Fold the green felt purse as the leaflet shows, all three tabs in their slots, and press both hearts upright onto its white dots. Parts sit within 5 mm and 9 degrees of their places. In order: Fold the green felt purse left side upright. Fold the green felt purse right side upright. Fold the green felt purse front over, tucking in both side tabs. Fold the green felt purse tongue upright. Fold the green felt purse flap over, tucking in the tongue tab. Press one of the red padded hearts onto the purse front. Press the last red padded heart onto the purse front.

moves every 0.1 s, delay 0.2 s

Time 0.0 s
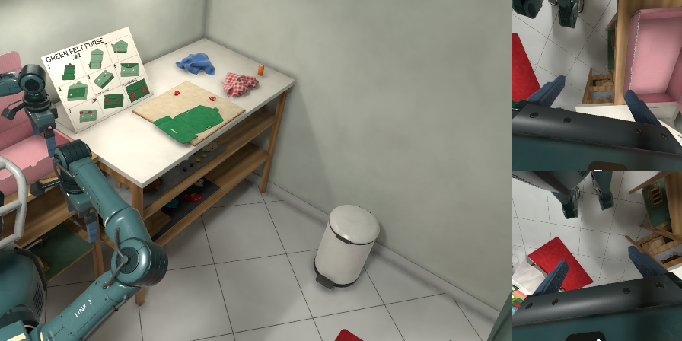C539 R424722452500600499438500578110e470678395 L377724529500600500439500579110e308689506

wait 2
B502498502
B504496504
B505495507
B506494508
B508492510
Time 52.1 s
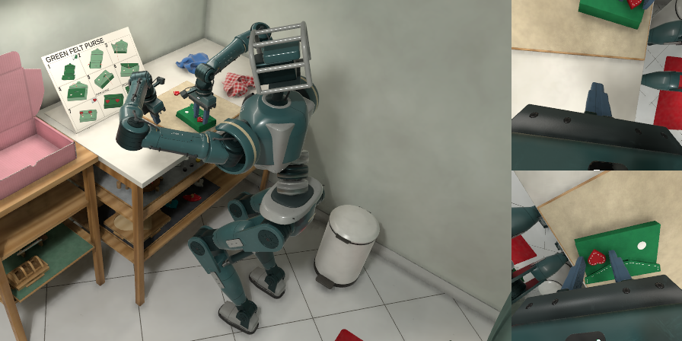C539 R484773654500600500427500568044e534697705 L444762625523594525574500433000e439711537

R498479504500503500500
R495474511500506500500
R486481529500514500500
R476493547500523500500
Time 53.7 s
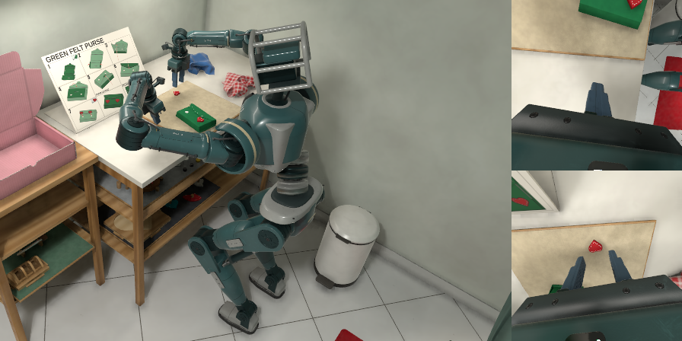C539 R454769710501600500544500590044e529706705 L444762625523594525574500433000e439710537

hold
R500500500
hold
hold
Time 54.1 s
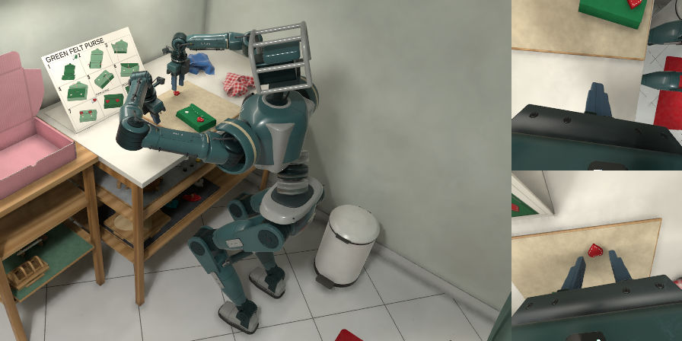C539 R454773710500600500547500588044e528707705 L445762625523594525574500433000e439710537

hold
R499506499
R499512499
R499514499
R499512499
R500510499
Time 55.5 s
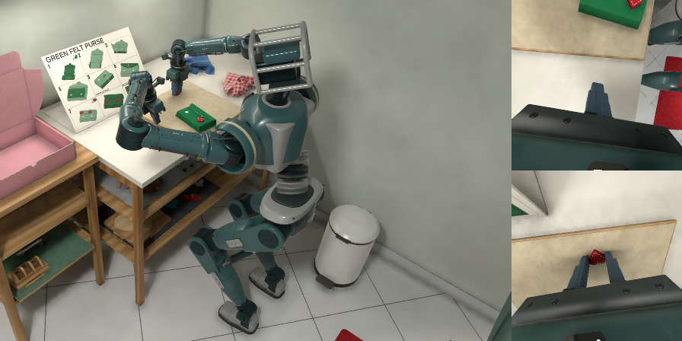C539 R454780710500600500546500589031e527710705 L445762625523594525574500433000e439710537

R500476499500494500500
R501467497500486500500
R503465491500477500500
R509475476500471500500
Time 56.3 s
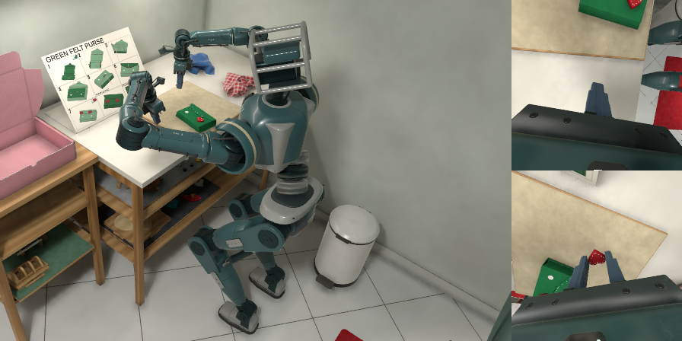C539 R458764700500600500503500600031e532701706 L444762625524594525574500433000e439710537

R518501450500465500500e502492497
R516503454500469500500
R513505462499474499500
R508511477499483499500
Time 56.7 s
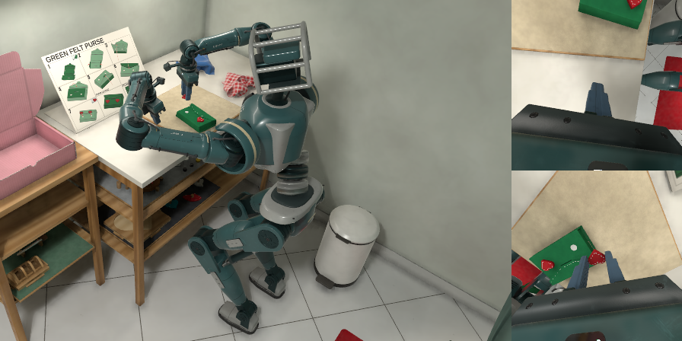C539 R467764676500600501444499583031e535697706 L445762625524594525574500433000e439711537

R503516492500492500500
R501512499500497500500
hold
hold
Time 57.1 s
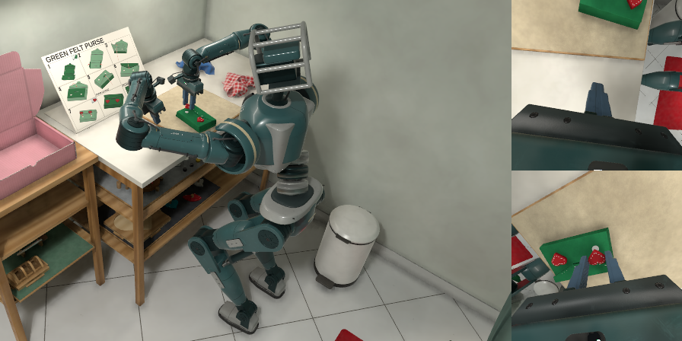C539 R471768668500600500427500569031e533698706 L444762625523594525574500433000e439711537

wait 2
R499504499500499500500
R498509498
R498511498
R499509499
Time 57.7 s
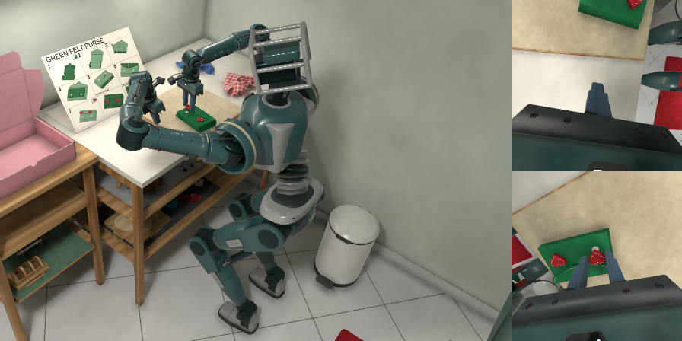C539 R470769668500600500427500568031e533699706 L445761625523594525574500433000e439711537

R500507500
R500506500
R500506500
R500507500
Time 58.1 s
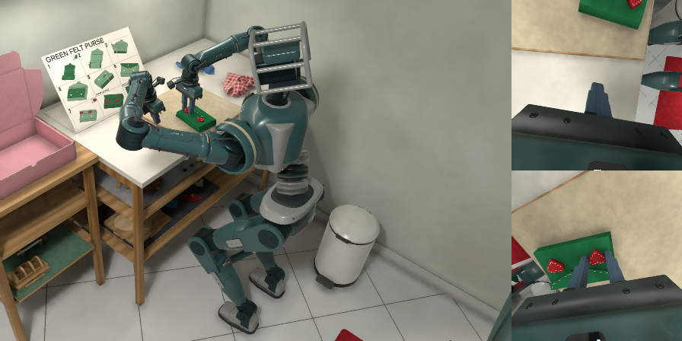C539 R470773667500600500427500568031e532701706 L445761625523594525574500433000e439710537

R500505500
R500503500
hold
hold
R500503500500500500513
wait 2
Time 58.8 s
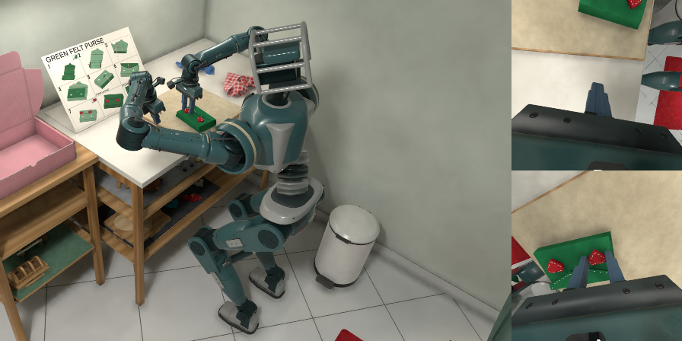C539 R470773667500600500427500568031e532701706 L445762625523594525574500433000e439711537

hold
R501497499
R501492499
R500484500
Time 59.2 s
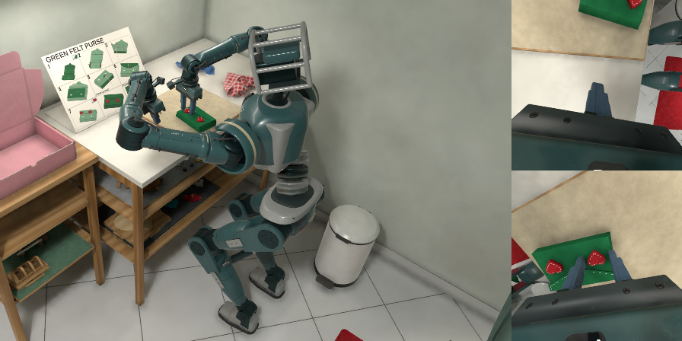C539 R470774667500600500427500568044e532701706 L444762625523594525574500433000e439711537

R499476501
R500470501e506485496
R501465500e507483496
R508467506e513486501
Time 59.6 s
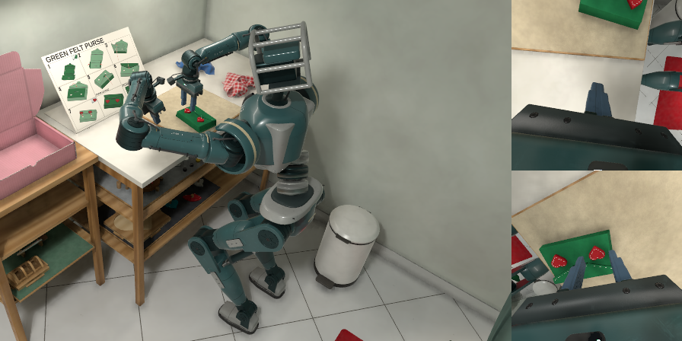C539 R470767667500600500427500568044e533699705 L444761625523594525574500433000e439711537

R517475518e523491509
R522486522
R519495519
R512499512
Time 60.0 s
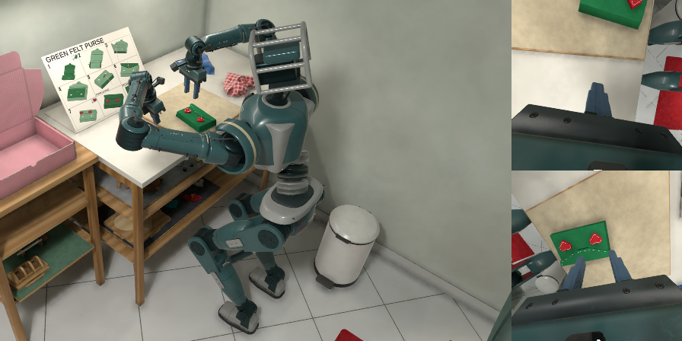C539 R473754671500600500427500568044e539693706 L444762625524594525574500433000e439711537

R505500506
hold
R500501500
hold
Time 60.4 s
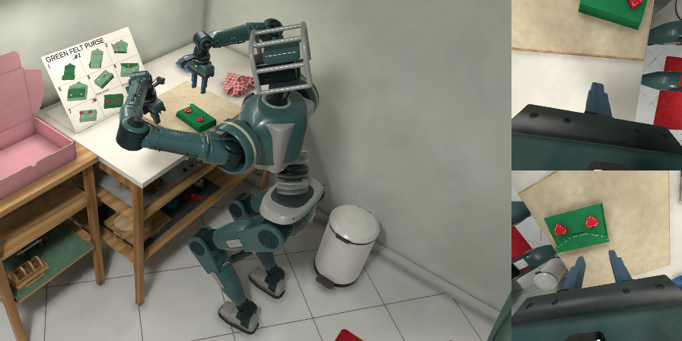C539 R479752677500600500427500568044e546693710 L445761625523594525574500433000e439711537

hold
hold
L500500500500500500540
L500500500500500500540
L500500500500500500540
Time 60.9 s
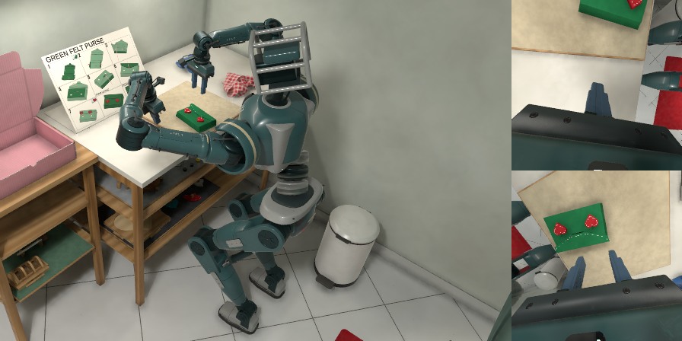C539 R479752677500600500427500568044e546693710 L444762625523594525574500433000e439711537

L500500500500500500538
hold
hold
hold
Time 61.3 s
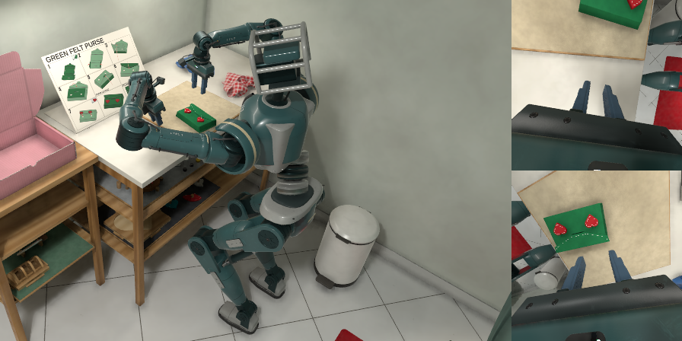C539 R479752677500600500427500568044e546693710 L444762625523594525574500433029e439711537

hold
hold
hold
hold
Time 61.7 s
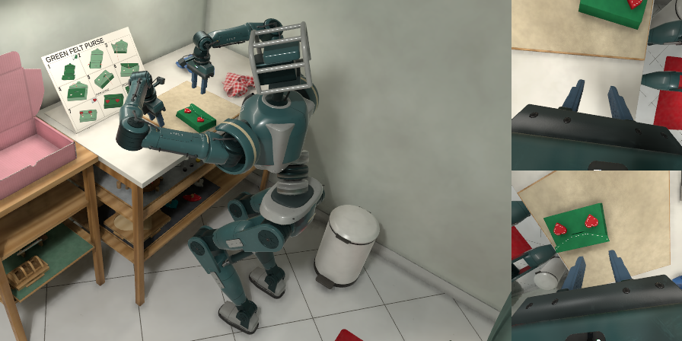C539 R479752677500600500427500568044e546693710 L444762625523594525574500433044e439711537

hold
hold
hold
hold
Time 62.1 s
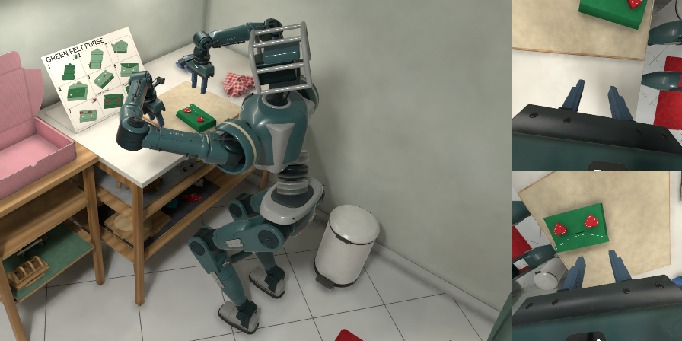C539 R479752677500600500427500568044e546693710 L444762625523594525574500433044e439711537

hold
hold
hold
hold
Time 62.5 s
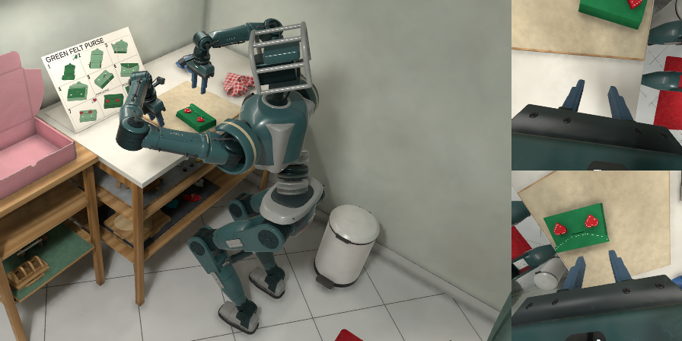C539 R479752677500600500427500568044e546693710 L444762625523594525574500433044e439711537

done
